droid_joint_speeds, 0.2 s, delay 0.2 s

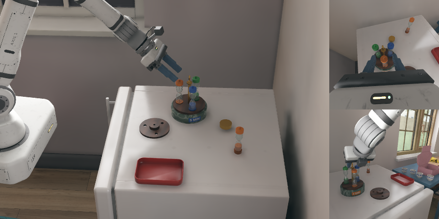R joints -40 22 118 -89 31 -59, 574 282 160, 75 -5 -66, -6 -100 0, 48. Torso joints 488. Camera 843 -1229 1174, -16 78 -60, 98 19 -2

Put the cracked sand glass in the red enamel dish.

[0.00, 0.00, 0.00, -0.01, 0.00, 0.00, 0.56, 0.000]
